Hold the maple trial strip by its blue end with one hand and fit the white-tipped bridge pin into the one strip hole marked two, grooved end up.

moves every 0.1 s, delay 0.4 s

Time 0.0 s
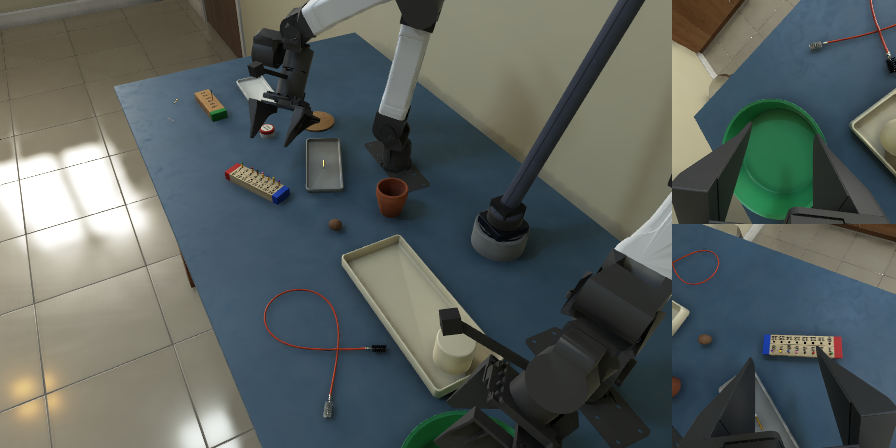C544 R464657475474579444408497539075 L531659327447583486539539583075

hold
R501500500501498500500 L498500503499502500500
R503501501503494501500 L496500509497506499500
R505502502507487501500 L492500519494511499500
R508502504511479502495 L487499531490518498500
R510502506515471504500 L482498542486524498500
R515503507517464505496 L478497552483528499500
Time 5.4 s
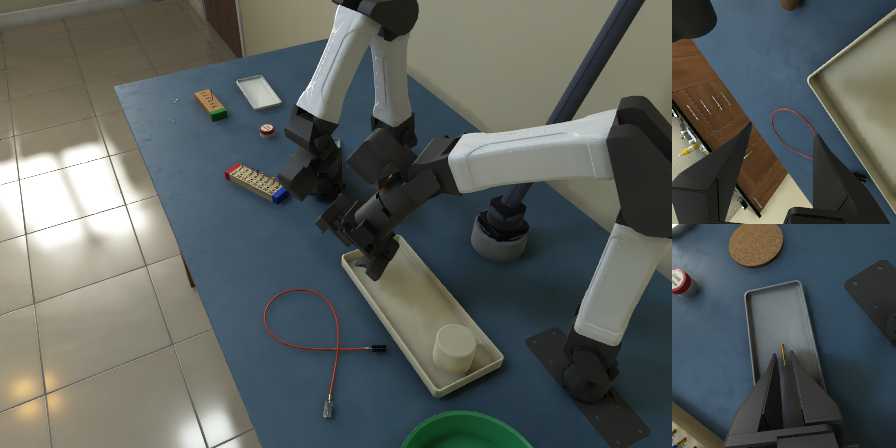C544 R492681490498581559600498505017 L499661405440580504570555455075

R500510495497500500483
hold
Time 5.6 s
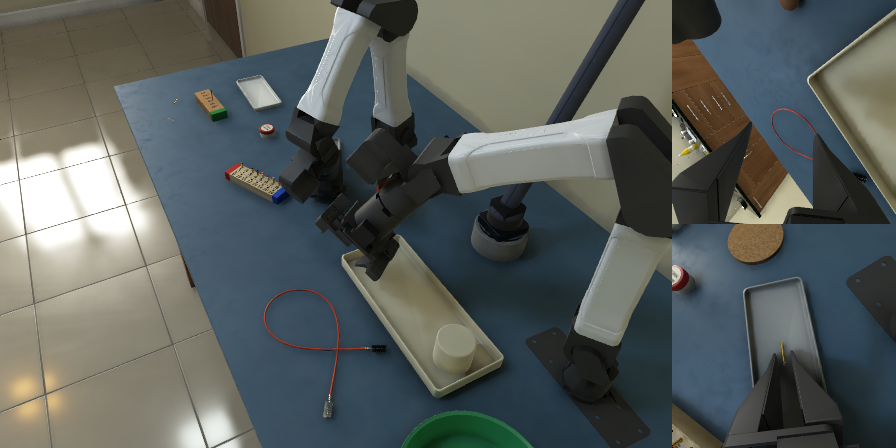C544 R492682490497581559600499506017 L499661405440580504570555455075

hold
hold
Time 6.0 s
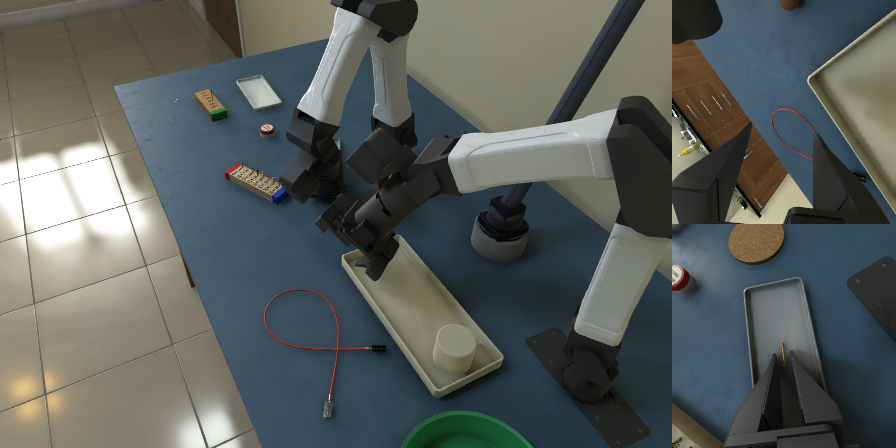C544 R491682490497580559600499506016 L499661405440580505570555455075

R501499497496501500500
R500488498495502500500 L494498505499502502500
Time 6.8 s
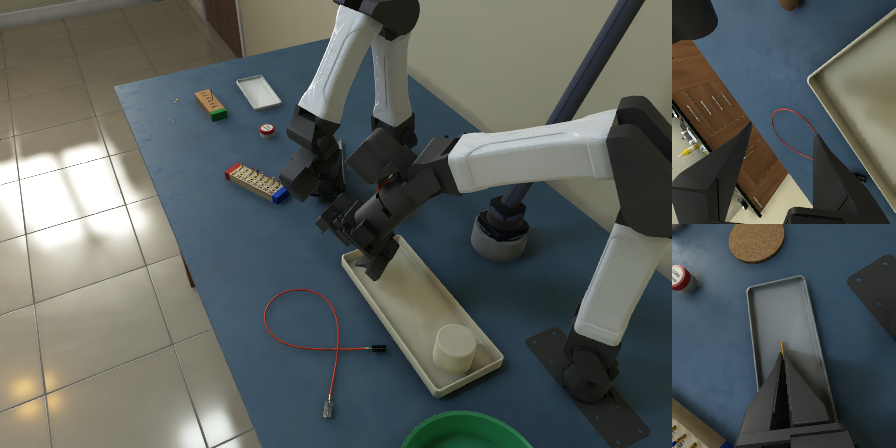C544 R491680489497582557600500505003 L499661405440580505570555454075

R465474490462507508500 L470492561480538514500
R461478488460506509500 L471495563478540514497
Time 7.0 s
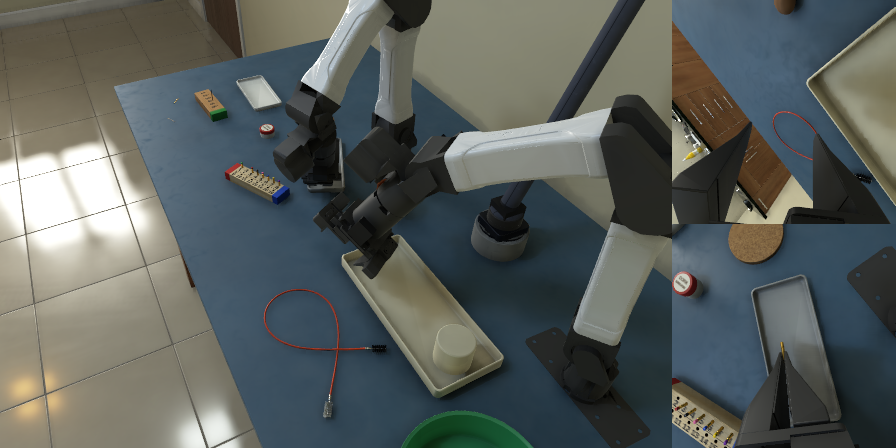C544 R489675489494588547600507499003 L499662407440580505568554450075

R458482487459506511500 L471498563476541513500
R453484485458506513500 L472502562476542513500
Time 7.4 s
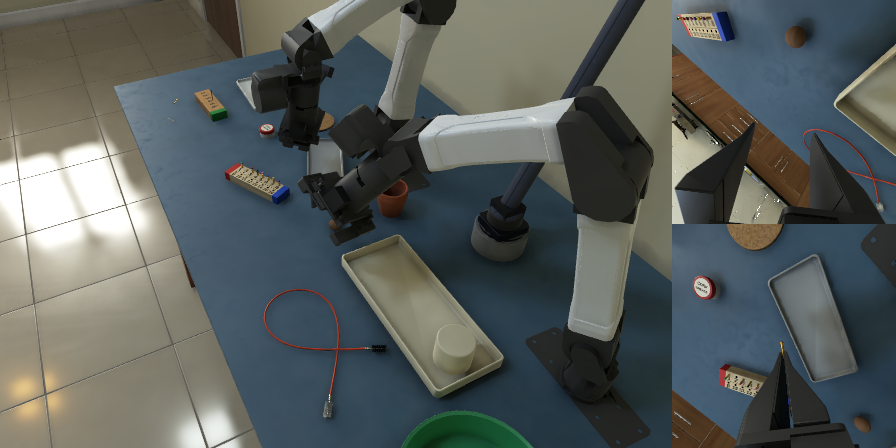C544 R480664490488598517597515480003 L492660422436576512546551427068

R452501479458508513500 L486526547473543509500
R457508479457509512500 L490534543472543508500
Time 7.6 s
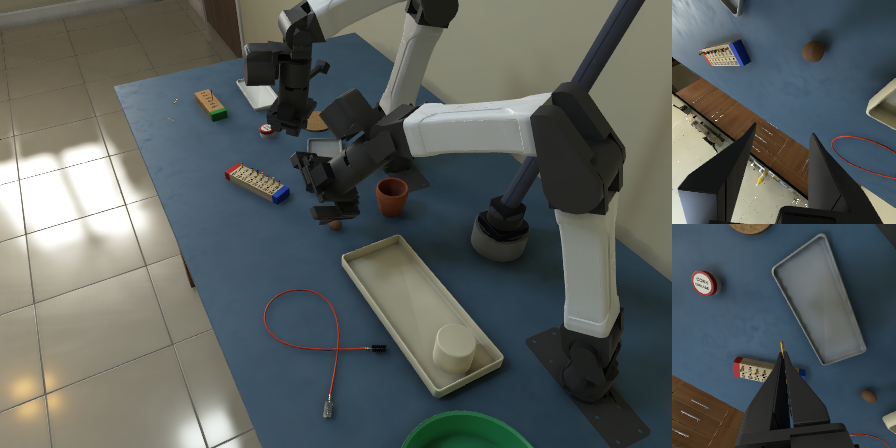C544 R475662490485599501595515471003 L487658431434573517529546416065

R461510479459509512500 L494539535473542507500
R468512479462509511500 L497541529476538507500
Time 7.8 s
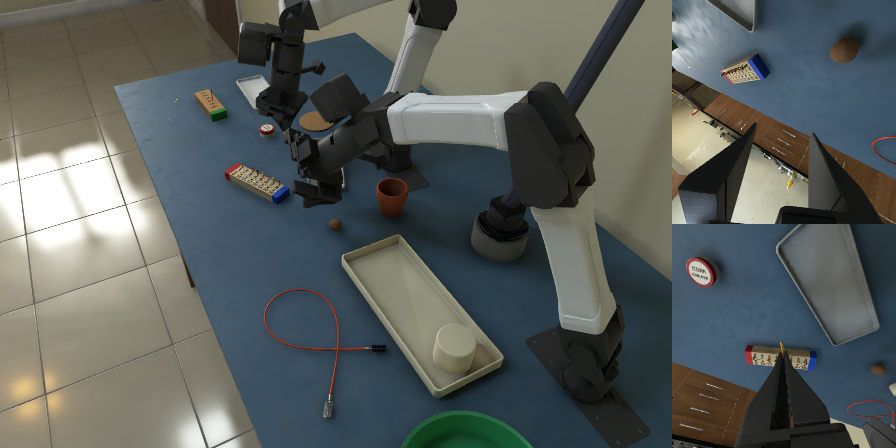C544 R469660490478596485591514462003 L481657441431569523509540409065

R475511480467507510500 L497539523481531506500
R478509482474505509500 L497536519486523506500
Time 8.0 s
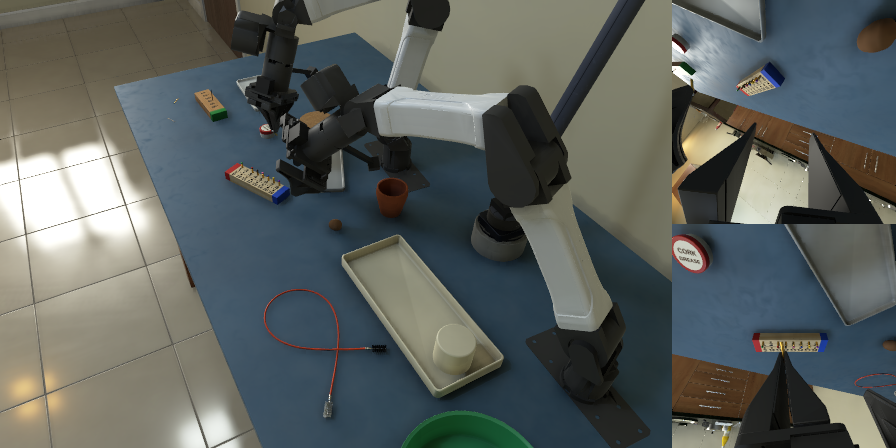C544 R463660489472591469588512455003 L477658449432567528491530405065

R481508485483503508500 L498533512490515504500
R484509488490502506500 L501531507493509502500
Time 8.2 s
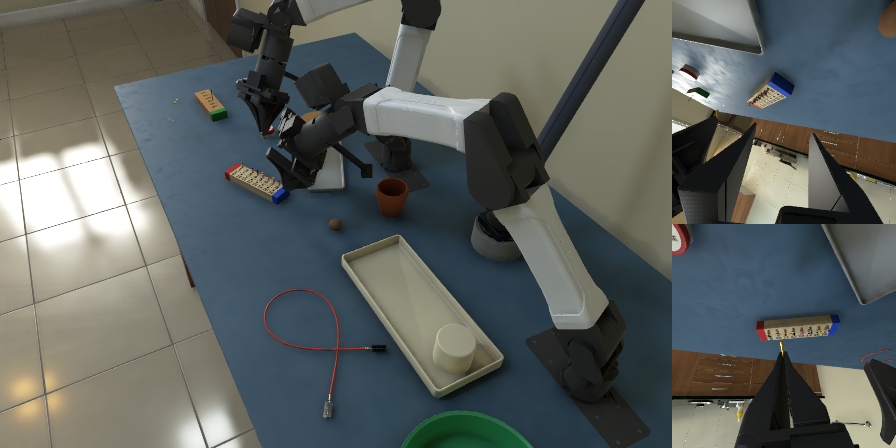C544 R458662488466583456585508448003 L475661456434567533472519406065

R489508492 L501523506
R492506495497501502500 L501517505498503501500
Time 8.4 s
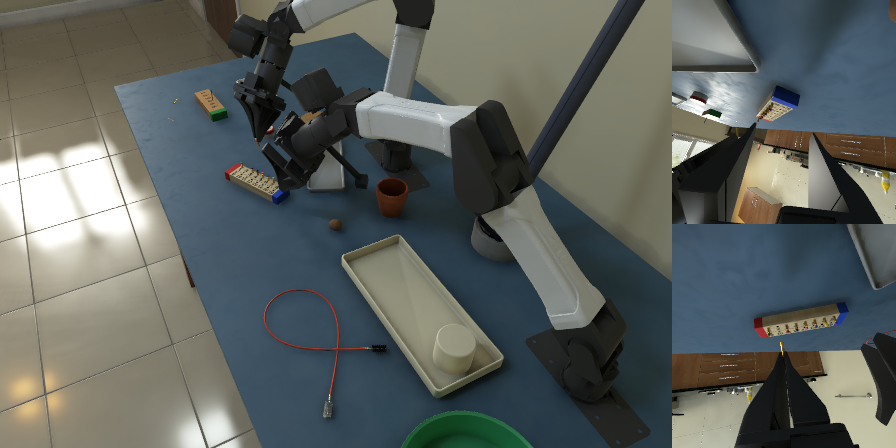C544 R455665486461574445582502443003 L474666459437568536458509410065

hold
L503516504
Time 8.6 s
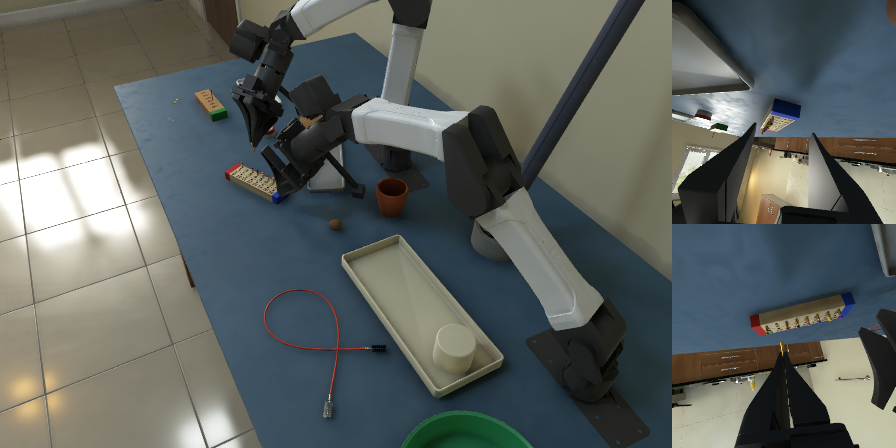C544 R453666484457567440581499442003 L474671461439570537451503413065

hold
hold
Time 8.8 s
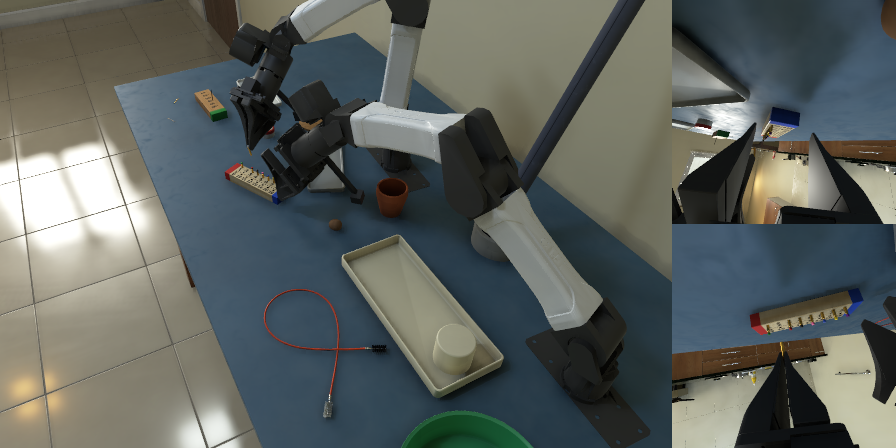C544 R451667483455565438581499441003 L474673461439570537448500414065

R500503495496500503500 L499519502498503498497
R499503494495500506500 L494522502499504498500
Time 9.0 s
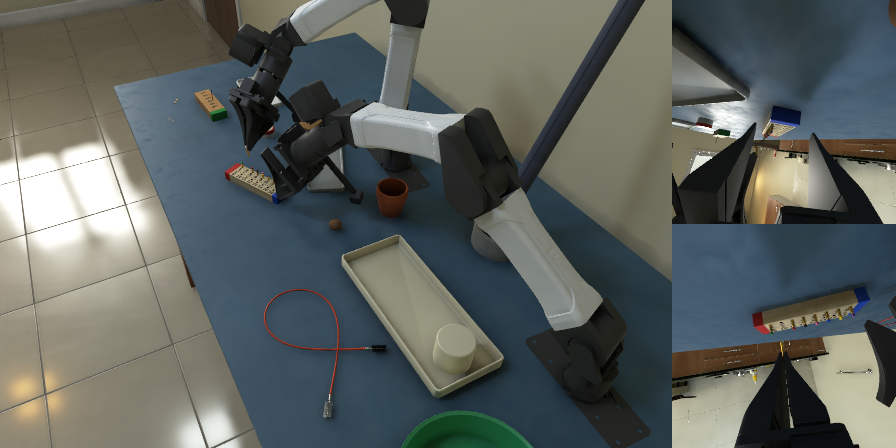C544 R450667483454564438580500440003 L473673461438569538448500415065

R499506492493500509500 L488526504499505498500
R497505492492500510500 L483528508500506499496
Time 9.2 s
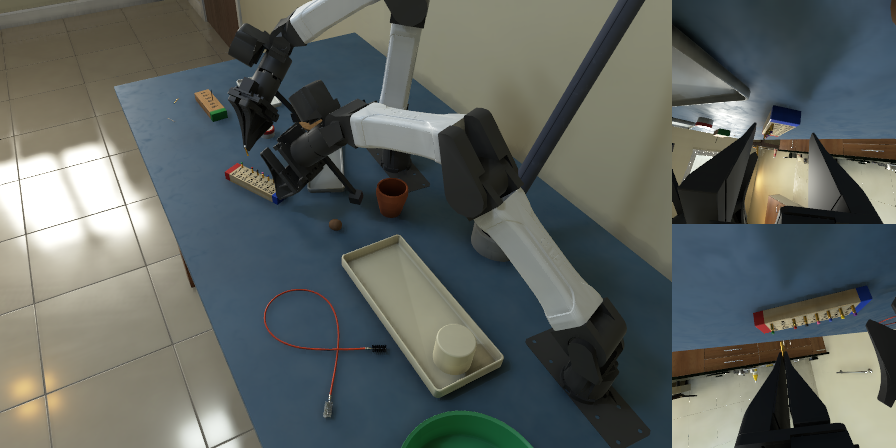C544 R450667483454564438580501440003 L473673461438569538448500415065

R494505492491500511500 L483525508501506500500
R492505493491500511500 L485522505501505500500
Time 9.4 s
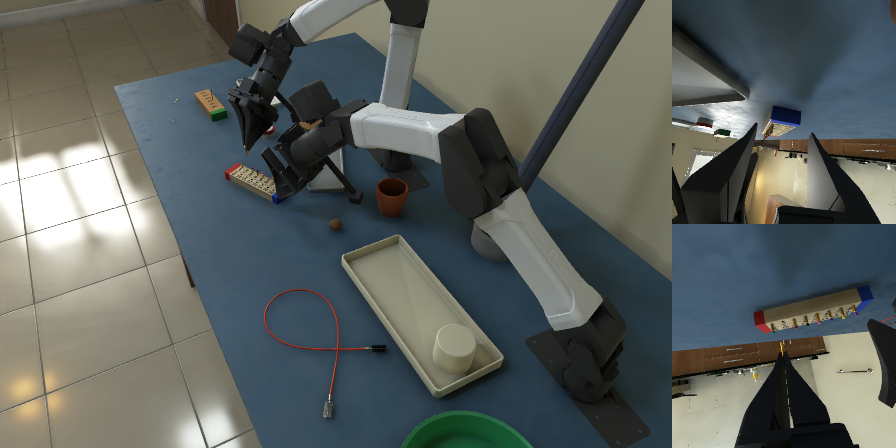C544 R450668483453563438580501440003 L473673461438569538448500415062

R492505494
R492505494496500506500 L493511502500503501460
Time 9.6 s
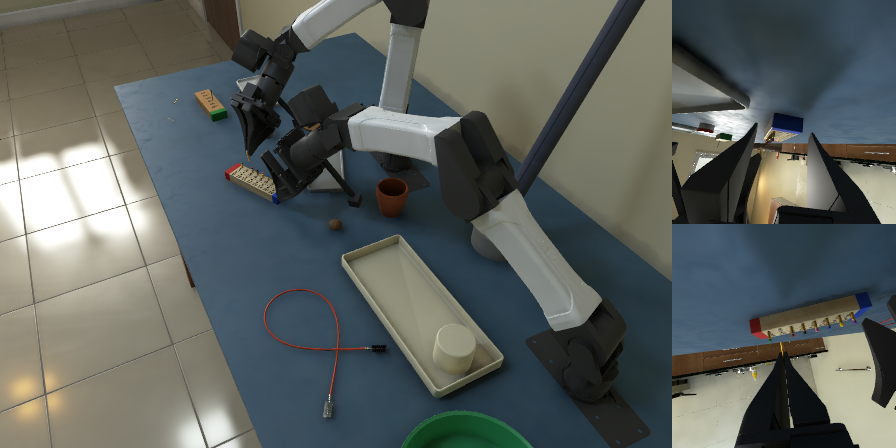C544 R451670482453561437580500440003 L472676462440570539446500416058

R493503495498500504500 L496507502500501501460
L499505502500501501460
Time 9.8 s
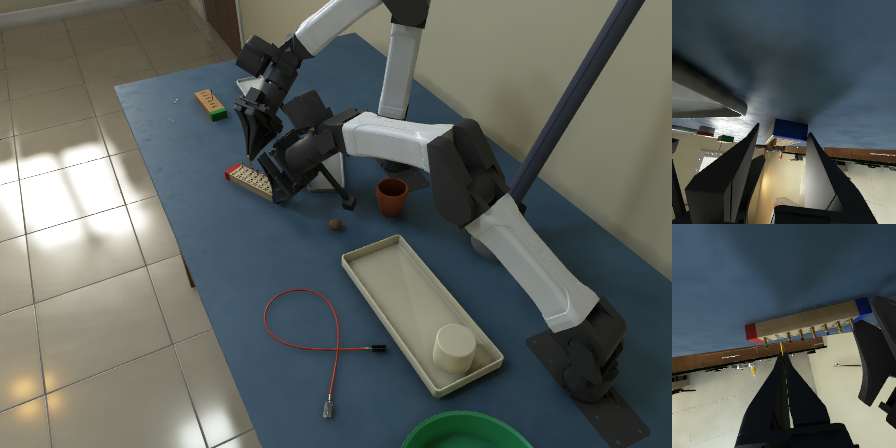C544 R451672481451559435580501440003 L470678464440569541445501417058

L499504502500500501500
hold
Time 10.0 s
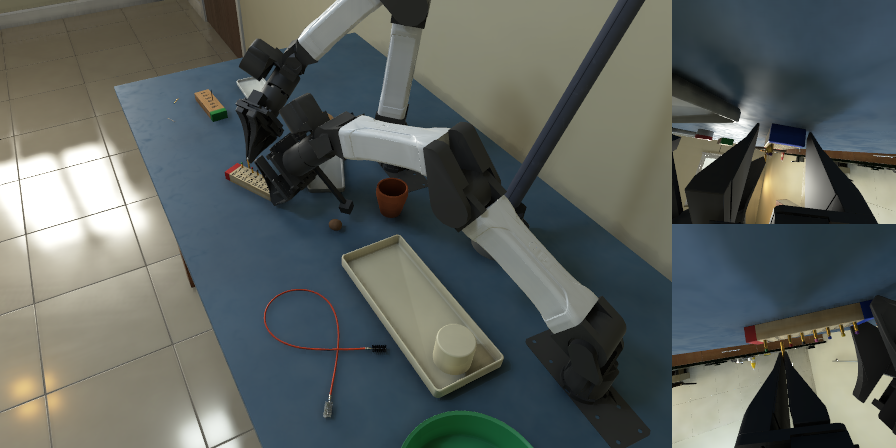C544 R451673481448554433580502440003 L469680463441569542443501418047

hold
hold
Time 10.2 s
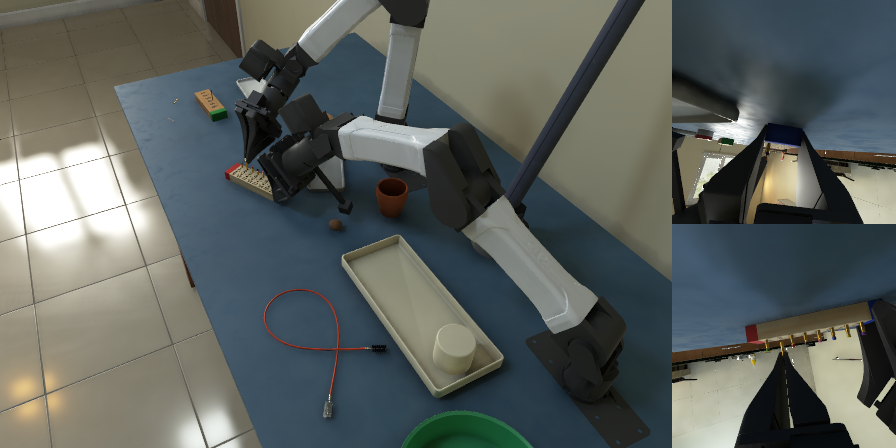C544 R449673480447552433580504440003 L469680463441569542443501418039

R502506499498502496500
R503507501497504494500
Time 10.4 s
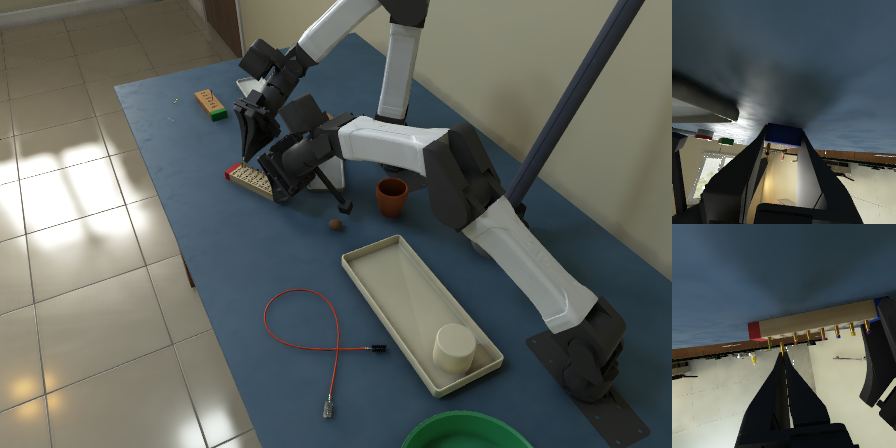C544 R448673480446552434580505440003 L469680464441569542443501418039

R503507502496505493500
R503507502496506492500
R505509501496505492500
R506512501497504492500
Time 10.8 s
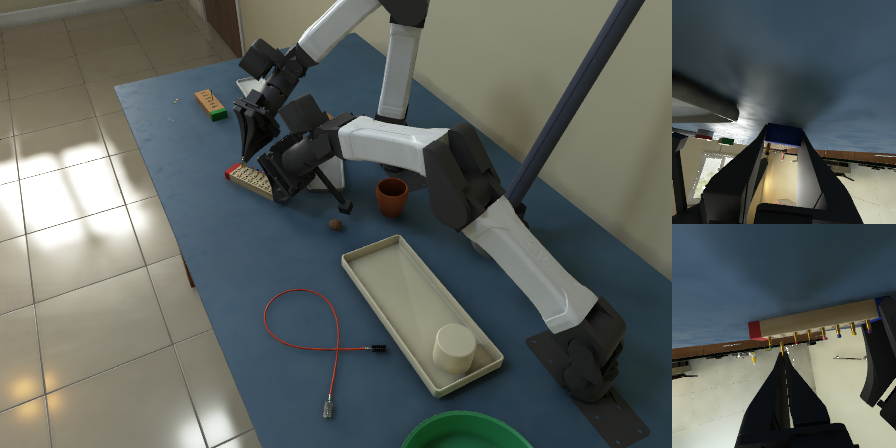C544 R448673480446552434579505439003 L469680464441569542443501418039

R507513501497503493500
R506513501498502493500
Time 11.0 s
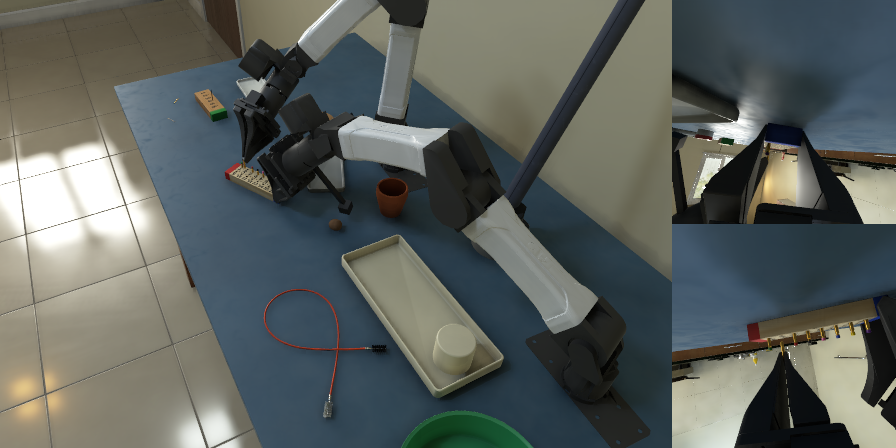C544 R449673481446552434578503438003 L469680464441569542443501418039

R506511501
hold
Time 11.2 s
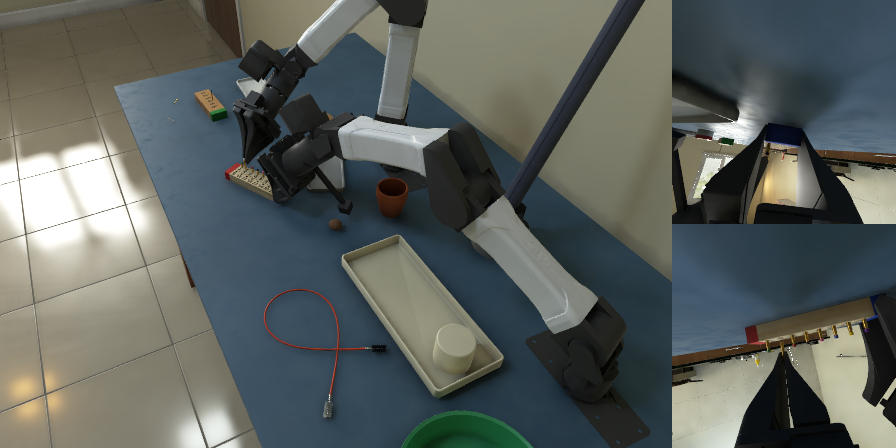C544 R449673481446552434577500437003 L469680464441569542443501418039

hold
R505510502499502495500
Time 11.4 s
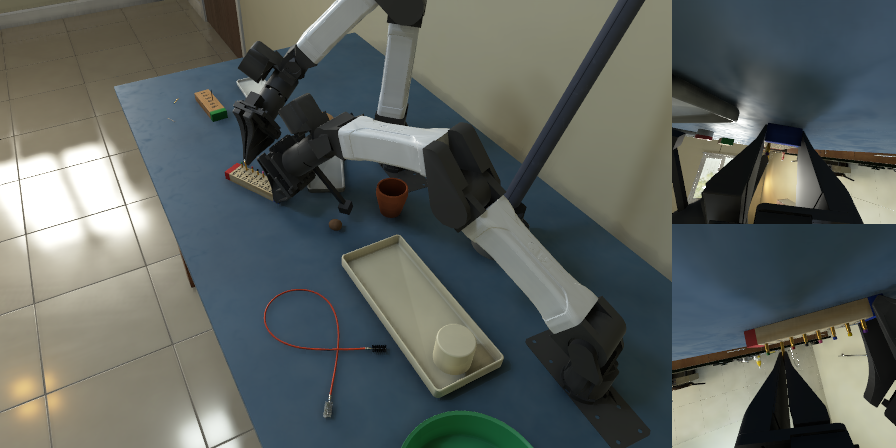C544 R449674481447553434577497436003 L469680464441569542443501418039

R505510503
R505510504499503495500
R505510505
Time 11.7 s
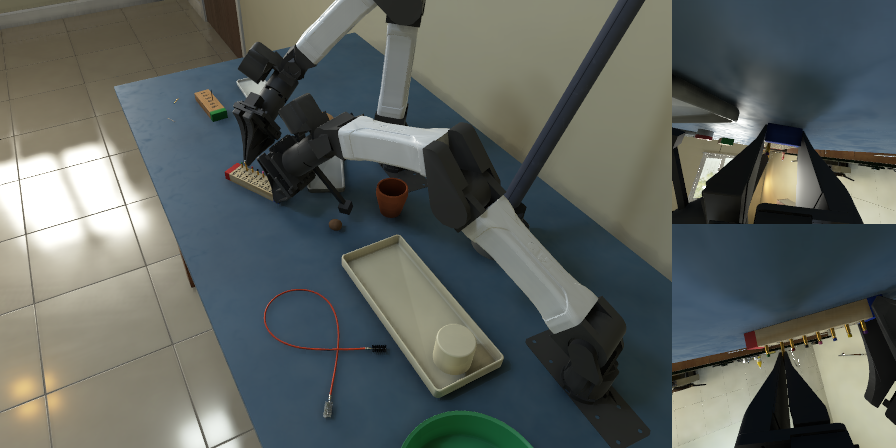C544 R449675481447552433577497436003 L469680464441569542443501418039

R505510506
R506511506500504495500
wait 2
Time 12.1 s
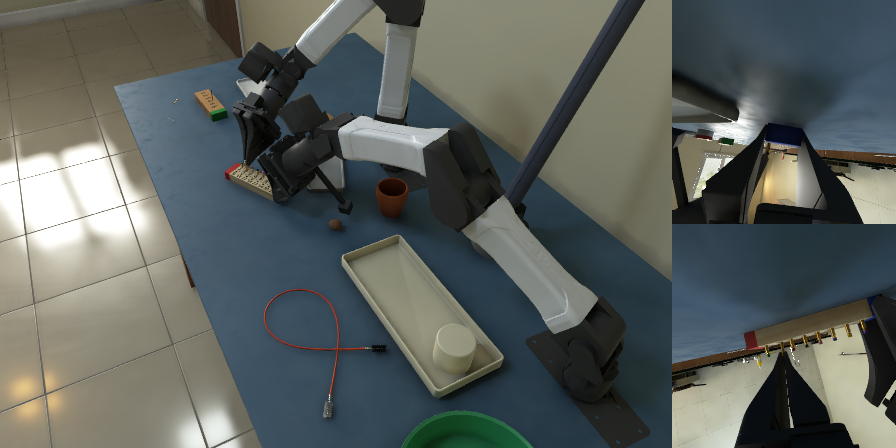C544 R449675481447552433577496436003 L469680464441569542443501418039

hold
R501501505501502499500
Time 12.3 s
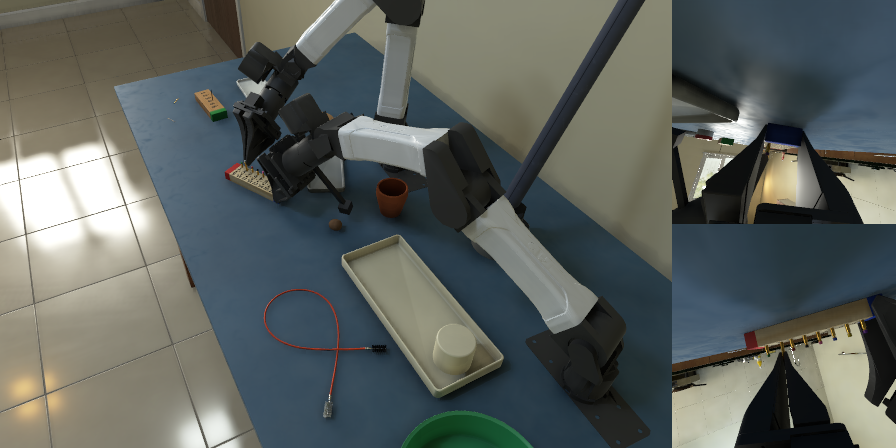C544 R449675481447552433577496436003 L469680464441569542443501418039

R498493505501502503500
R497491506
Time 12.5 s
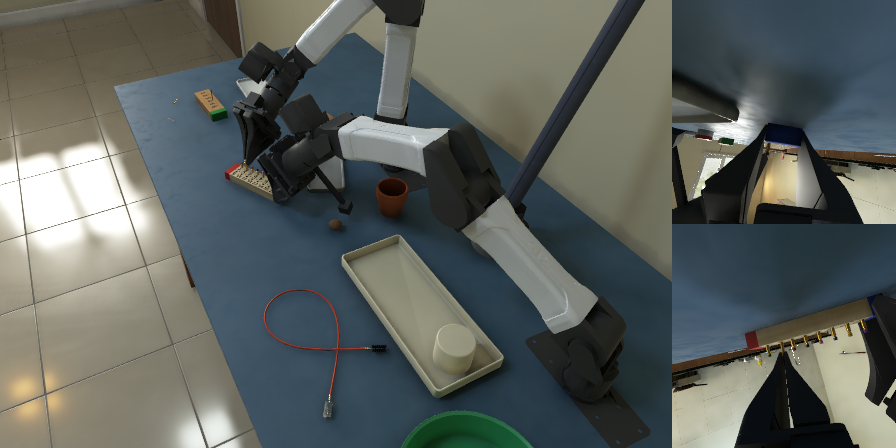C544 R449675481447552433576496435003 L469680464441569542443501418039

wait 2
R499495503501501502500
hold
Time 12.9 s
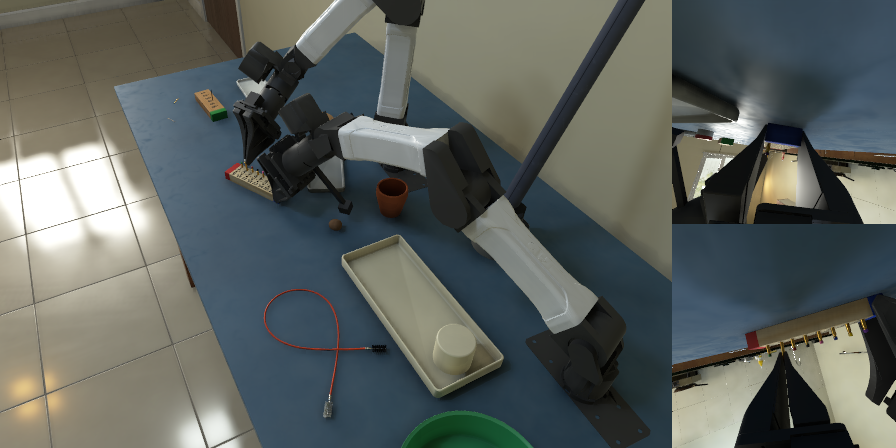C544 R449674481446552433576496435003 L469680464441569542443501418039

R499496503
R499497503
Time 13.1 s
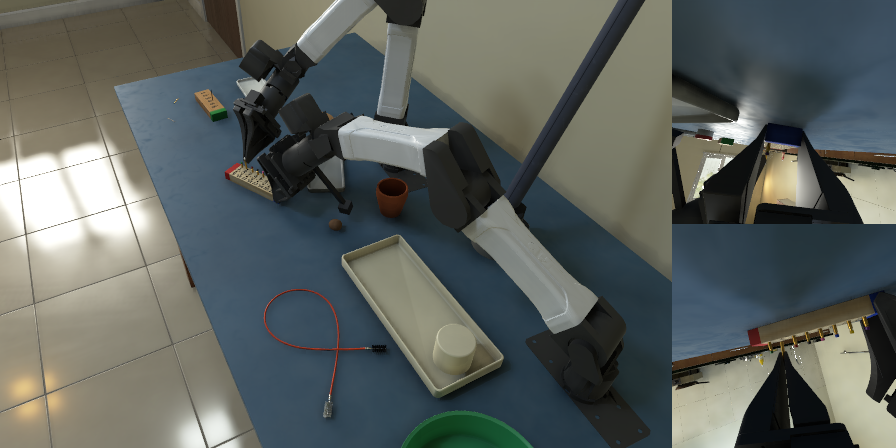C544 R449673482445551434576497435003 L469680464441569542443501418039

R500502503500501499500
R501507503500501497500
R503510502499501496500
R505512501499501495500
R505512501499501495500
R505510500
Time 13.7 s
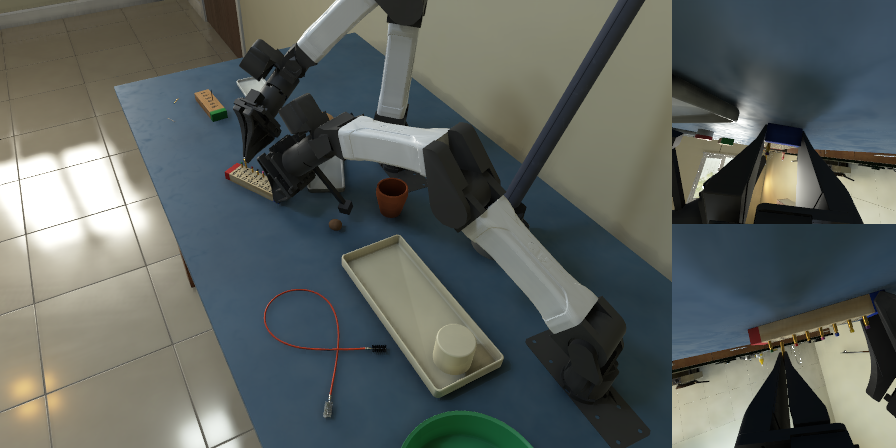C544 R449673482445551434576497435003 L469680464441569542443501418039

R505510500499501496500
hold
